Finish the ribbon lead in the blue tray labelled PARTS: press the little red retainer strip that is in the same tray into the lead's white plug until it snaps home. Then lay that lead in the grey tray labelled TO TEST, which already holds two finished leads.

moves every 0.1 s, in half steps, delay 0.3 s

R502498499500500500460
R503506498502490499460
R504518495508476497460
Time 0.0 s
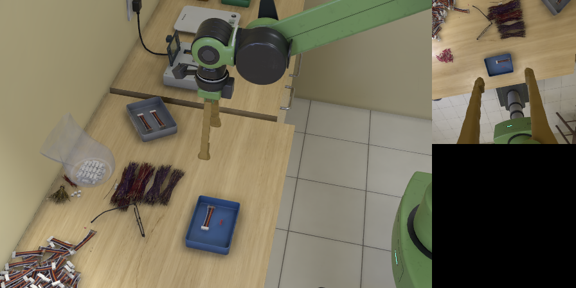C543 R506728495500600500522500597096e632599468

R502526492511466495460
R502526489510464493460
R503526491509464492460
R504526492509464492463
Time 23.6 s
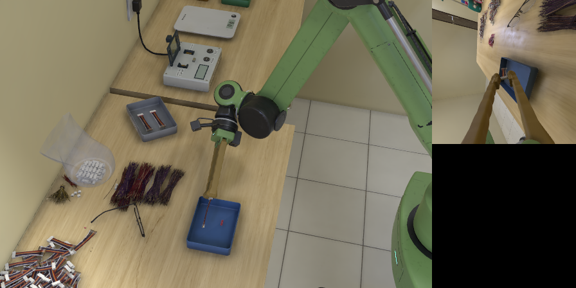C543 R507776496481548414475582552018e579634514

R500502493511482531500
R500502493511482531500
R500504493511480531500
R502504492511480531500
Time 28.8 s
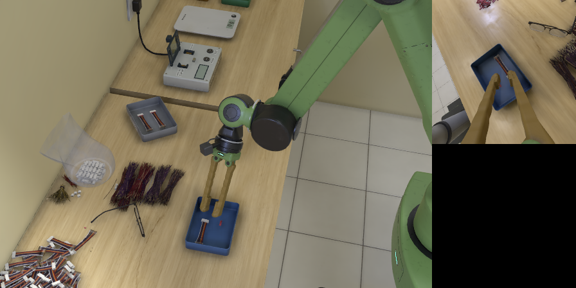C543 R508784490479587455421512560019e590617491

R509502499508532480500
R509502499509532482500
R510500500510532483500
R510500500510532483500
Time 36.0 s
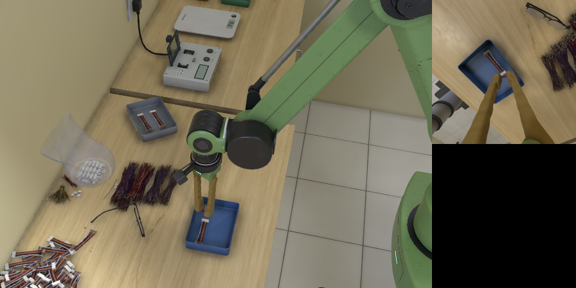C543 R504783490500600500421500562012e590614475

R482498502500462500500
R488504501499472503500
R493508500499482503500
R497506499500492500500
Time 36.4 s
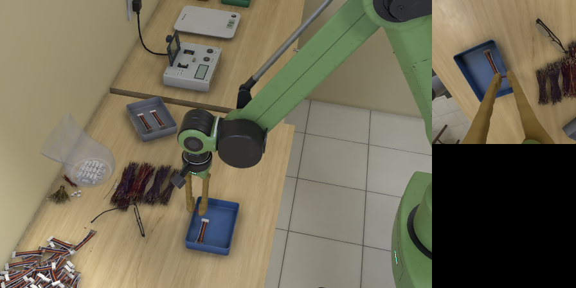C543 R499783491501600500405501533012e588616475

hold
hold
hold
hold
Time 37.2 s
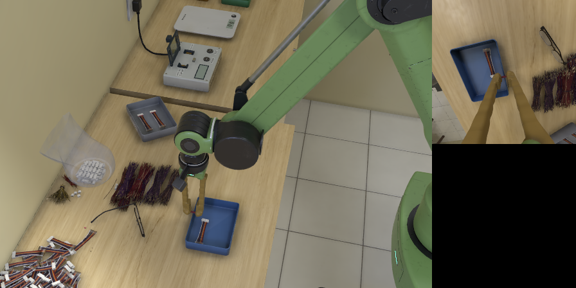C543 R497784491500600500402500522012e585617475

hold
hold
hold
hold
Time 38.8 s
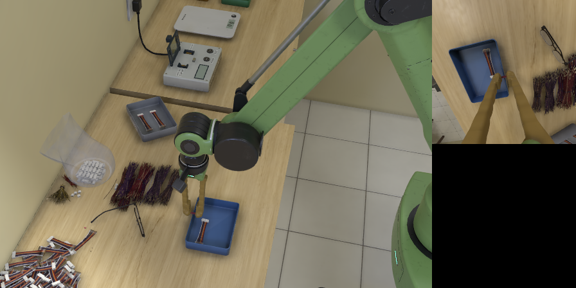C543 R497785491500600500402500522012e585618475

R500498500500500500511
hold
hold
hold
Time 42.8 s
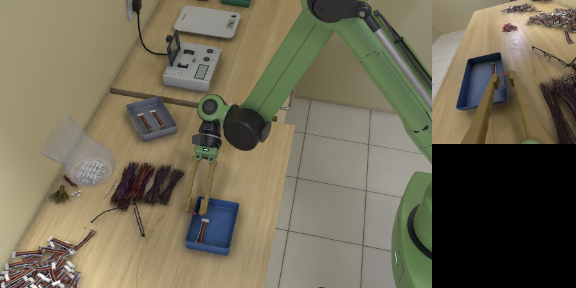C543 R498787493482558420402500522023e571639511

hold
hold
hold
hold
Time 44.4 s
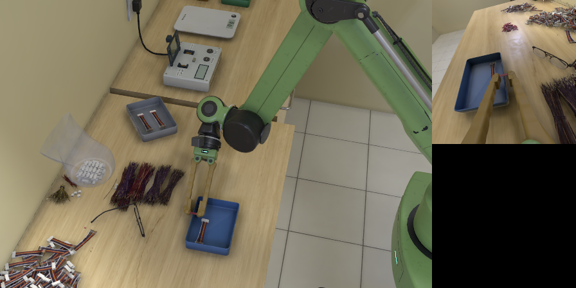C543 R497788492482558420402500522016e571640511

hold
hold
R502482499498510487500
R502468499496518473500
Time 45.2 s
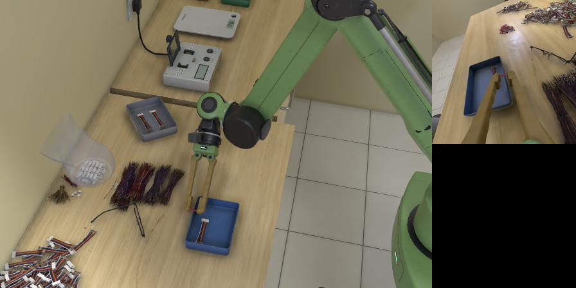C543 R497785492483558421404510528016e573637509

R504494499490522471500
R503494498490522471500
R503494498489520469500
R506494498490520471500
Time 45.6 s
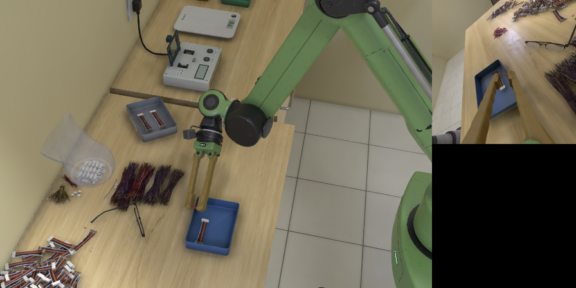C543 R498782492482557420415532542016e574636509

R504494499491520470500
R506492498491520470500
R504492499490520471500
R504492499490520471500
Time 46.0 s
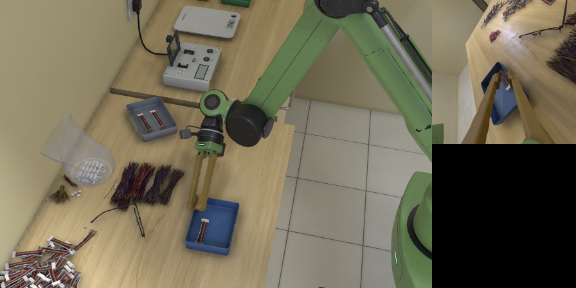C543 R499781491482555418434555552016e574636510

R504494499489520469500
R503496498489520469500
R506494498490520468500
R506494498491518470500
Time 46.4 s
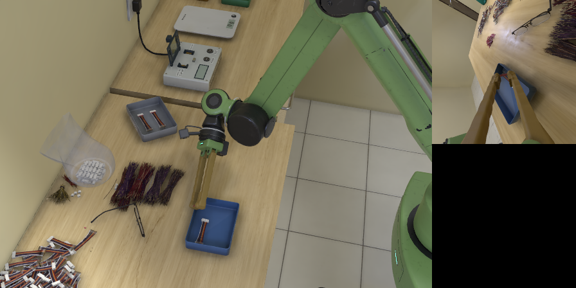C543 R499780491482553417457572555016e575636510

R506496498491518470500
R504496499489520469500
R504496499489520469500
R504498499490518468500
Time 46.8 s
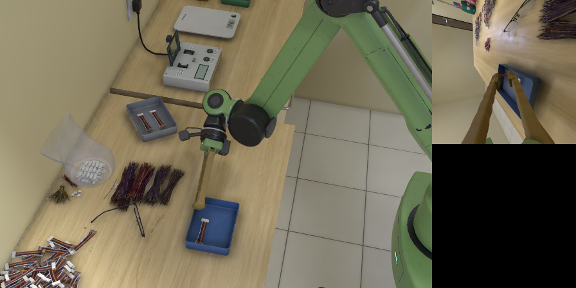C543 R500780491481551416484583554016e575636511

R505498497490518468500
R506498498490518468500
R504498499490518468500
R504498499490518468500
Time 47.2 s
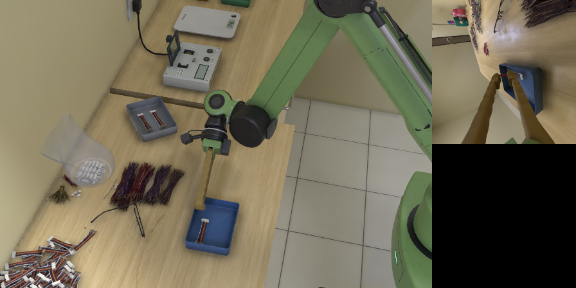C543 R501779491481549415508587548016e574637511

R504500499491518470500
R504500499490518468500
R503500498489518469500
R504502499489516469500
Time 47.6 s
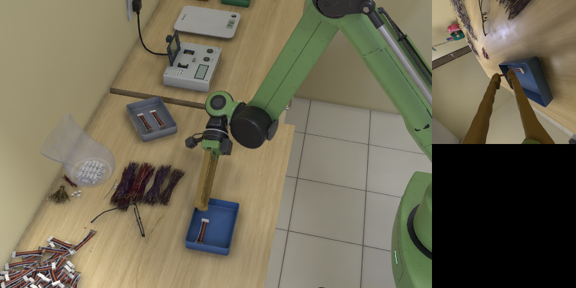C543 R502779490481547414538585537016e574638512

R506502498490516468500
R506502498490516468500
R506502498490516468500
R504502499490516468500
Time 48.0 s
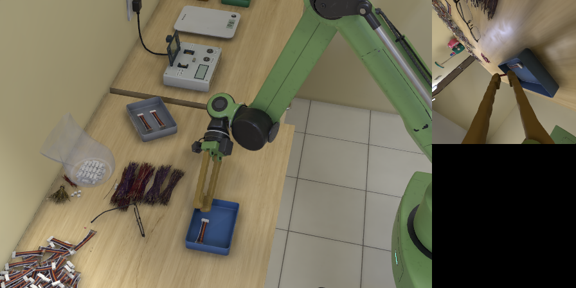C543 R502780490480544413561575524016e573639513

R505500497490516468500
R505502497490516468500
R504502499490516468500
R504502499489516466500
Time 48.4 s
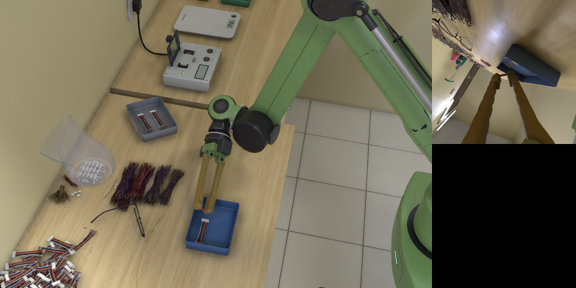C543 R503781490480543412580559511016e572641514

R504502499489514466500
R504502499490514468500
R506502498492514467500
R505506497492516467500
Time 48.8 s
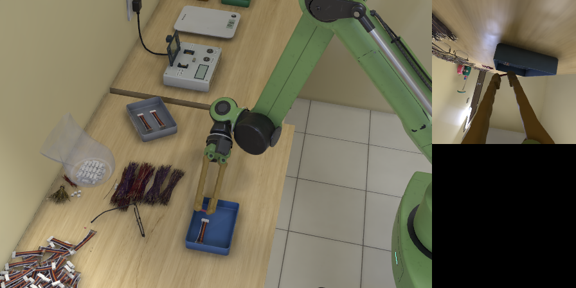C543 R504782489480541411593537496016e571642515

R502514499492514467500
R501516502492512467500
R501512502495508479500
hold
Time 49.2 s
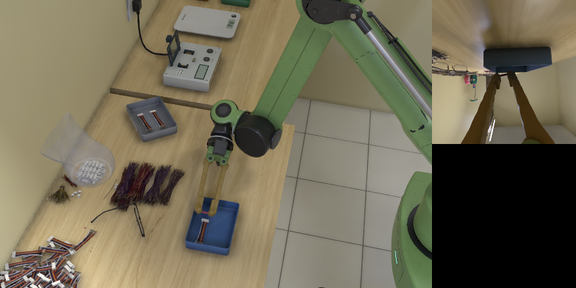C543 R504783489480540410598516485016e570644516

hold
R502498499
hold
hold
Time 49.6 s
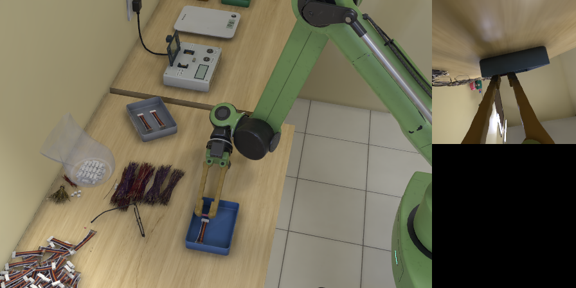C543 R504786489481539410598499479016e569646517

hold
R500506493
R500514486
R498516487
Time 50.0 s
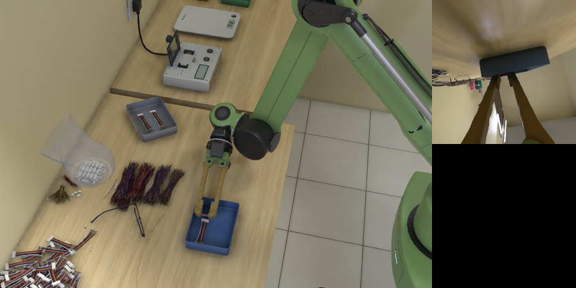C543 R504786489481539410598500479016e569646517

R501514494
hold
hold
hold
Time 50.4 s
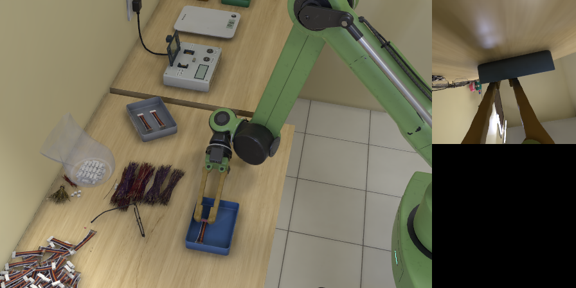C543 R504788487481539410598500479016e567648517

hold
hold
R500500500
R500502500
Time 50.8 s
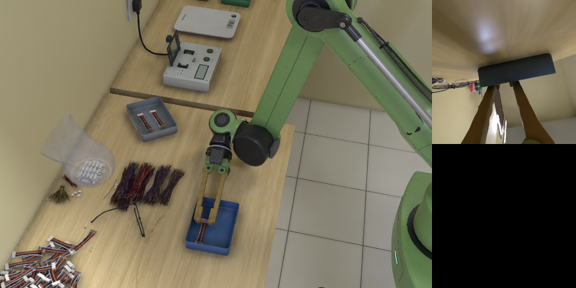C543 R504789487481539410598500479016e566649517

hold
R503500501
R503502501
hold
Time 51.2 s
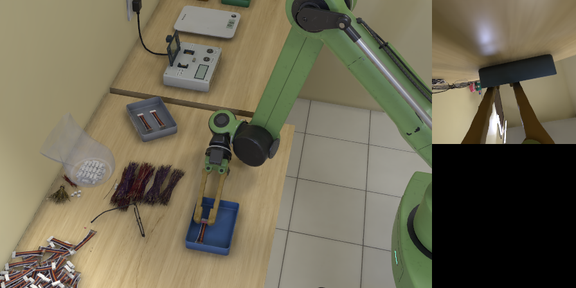C543 R504790487481539410598500479016e566649517

R502502499
R502502499
R500502500
R502498499
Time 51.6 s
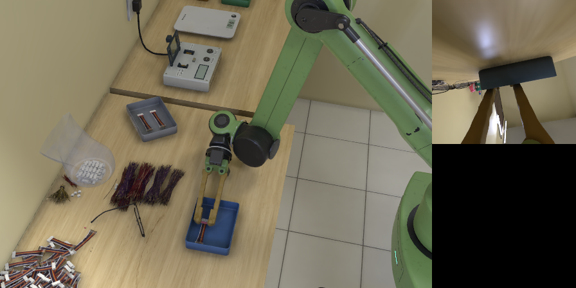C543 R504790487481539410598500479016e566650518

hold
hold
hold
R501498502
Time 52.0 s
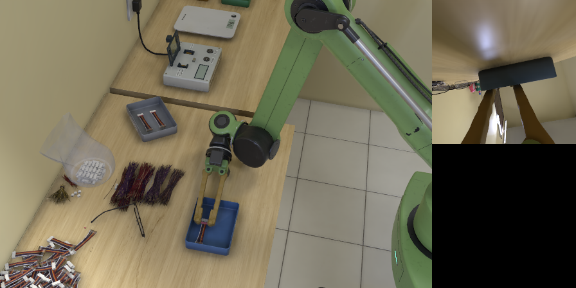C543 R504790487481539410598500479016e565650518

hold
hold
R500500500
hold
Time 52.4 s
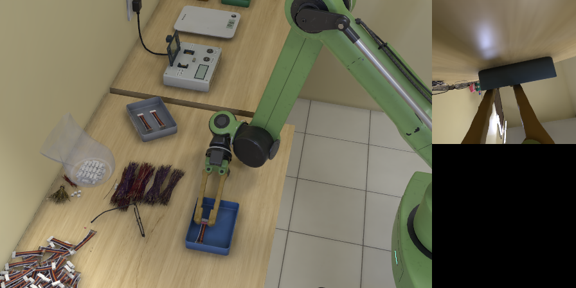C543 R504790487481539410598500479016e566650518

R502498499
hold
hold
hold
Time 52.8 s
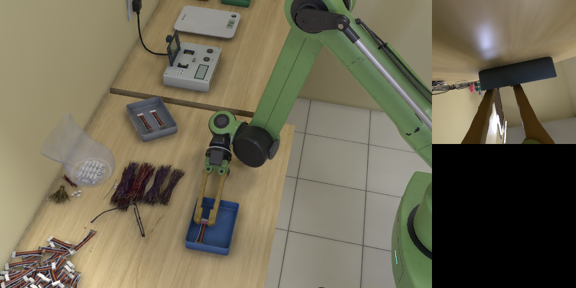C543 R504790487481539410598500479016e565650518

hold
hold
hold
R501500502
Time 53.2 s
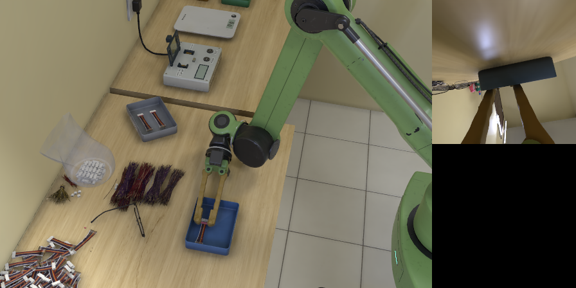C543 R504790487481539410598500479016e565650518

hold
R502498499
R502498499
hold
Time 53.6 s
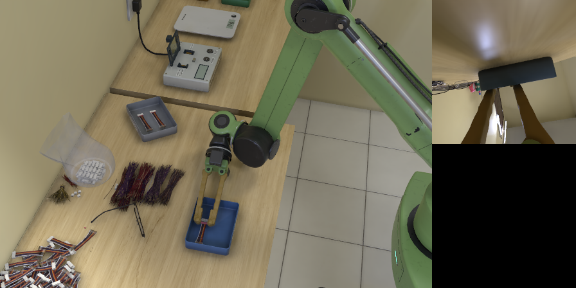C543 R504790487481539410598500479016e565650518

hold
hold
hold
R501498502
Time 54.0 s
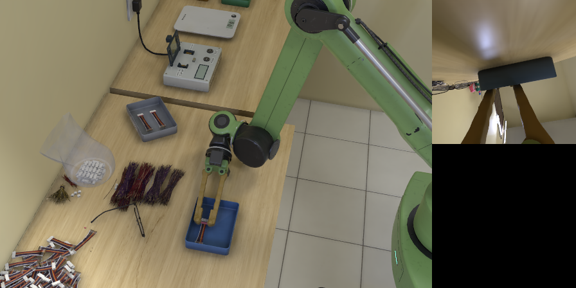C543 R504790487481539410598500479016e565650518

R501496504
hold
hold
hold
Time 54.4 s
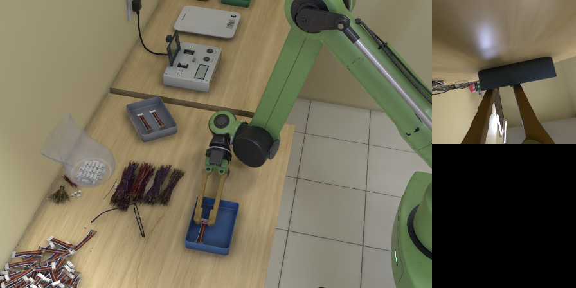C543 R504790487481539410598500479016e566650518

hold
hold
hold
hold
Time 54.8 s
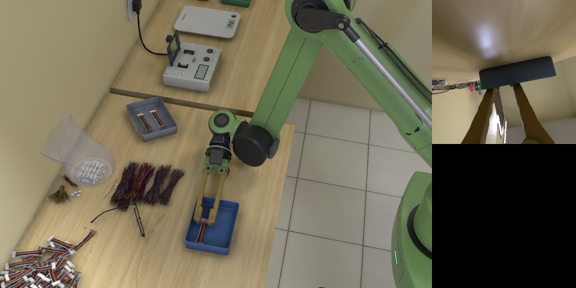C543 R504790487481539410598500479016e566650518

R502498499500500500507
hold
hold
hold
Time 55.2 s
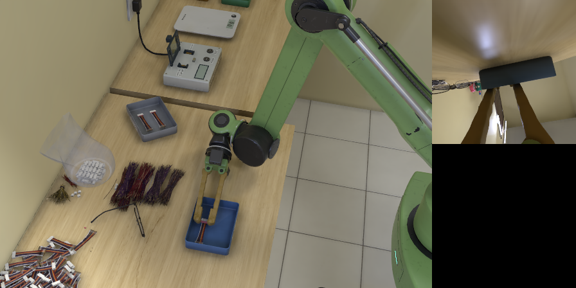C543 R504790487481539410598500479016e566650518

hold
hold
hold
hold
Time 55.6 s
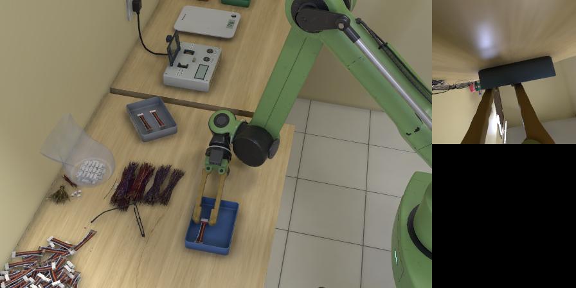C543 R504790487481539410598500479023e566650518

hold
hold
R501490502516498499500
R501484502531494496494
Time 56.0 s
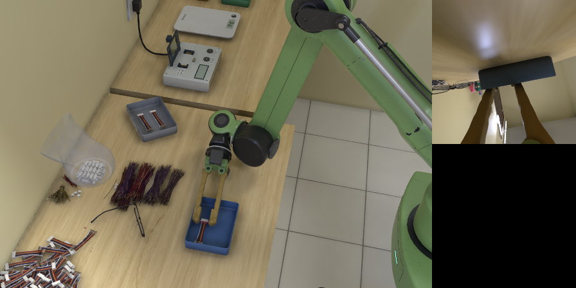C543 R504790487481539410598500479023e566650518

R504482499534488501500
R503490501531484510500
R503494501528480517500
R503498501525478519500
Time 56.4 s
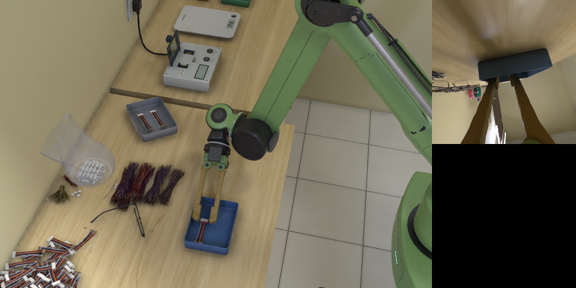C543 R504788487485552416598501482023e569643513

R501500502524476518500
R504500502524474518500
R506498501522472519500
R504498502521472517500
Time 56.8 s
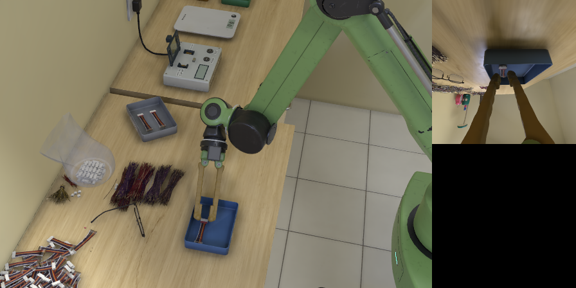C543 R504788488490566426599514499017e574634505

R502498503522472514500
R503498501521470513500
R503498501521468513500
R503500501521470513500
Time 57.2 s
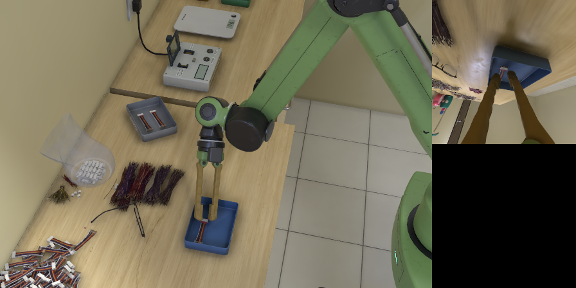C543 R505788488494576435595524520017e577629500

R503498501520468511500
R504498502518468509500
R504498502517468508500
R504498502517466508500
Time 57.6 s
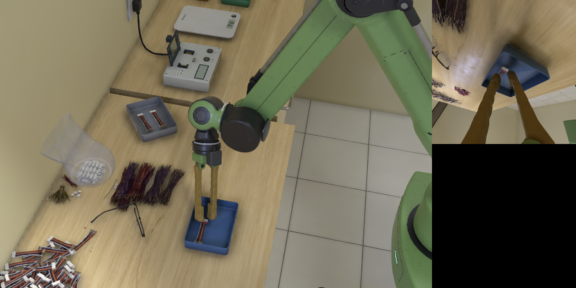C543 R505788488501586449584527547017e579625494

R503498501516464506500
R503500501516466506500
R504498502515466504500
R504498502516464502500
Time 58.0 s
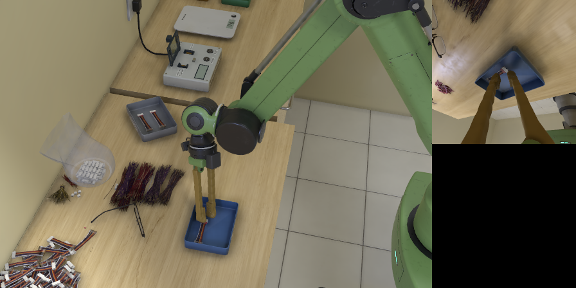C543 R505788489508592461567524570017e580623489

R501498502514464500500
R503498501514464500500
R504498502514464500500
R504498502513466498500
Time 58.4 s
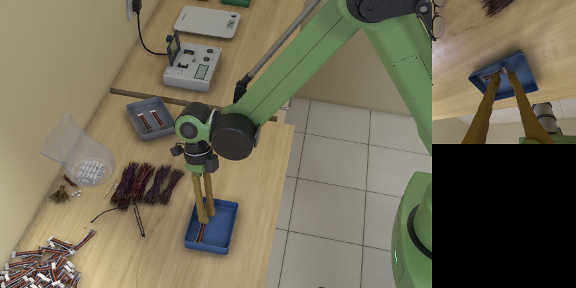C543 R506788489514595473548518586017e580622484

R503498501506478498500
R502498499502492499500
hold
hold
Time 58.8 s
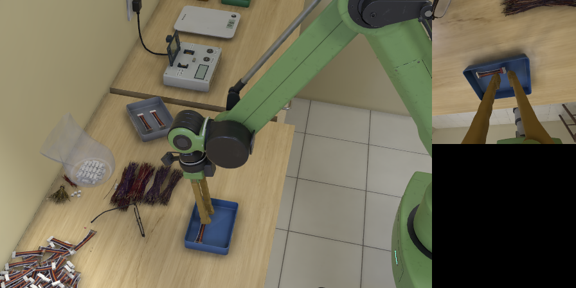C543 R506788490520597488522507597017e580622479

hold
hold
hold
R498506501
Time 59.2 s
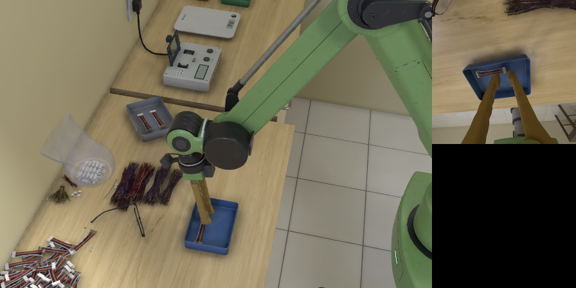C543 R506788490521597489521507598017e579622479

R498514501
hold
hold
R502498499
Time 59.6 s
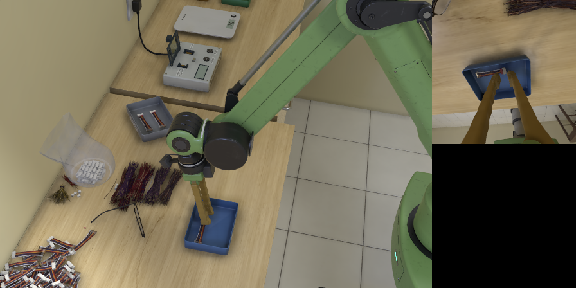C543 R506789490521597489521507598017e579622479

hold
hold
hold
hold
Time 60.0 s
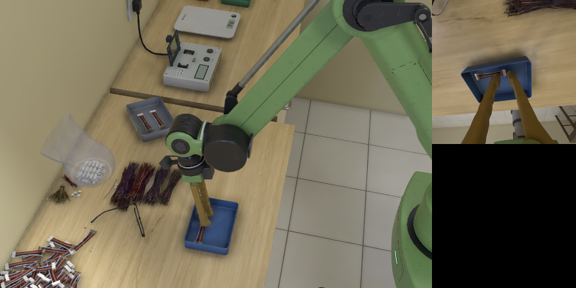C543 R506790490521597489521507598017e578623479

R503500501
hold
R500502500
R500502500
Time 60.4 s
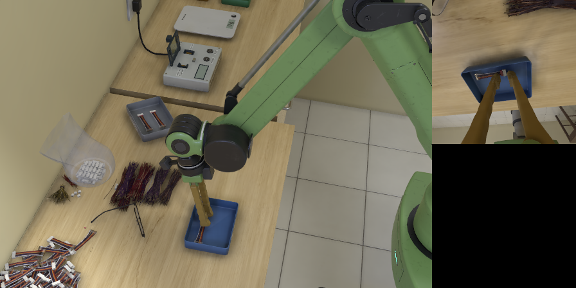C543 R506790490521597489521507598017e577623479

hold
R502500499
R502502499
hold
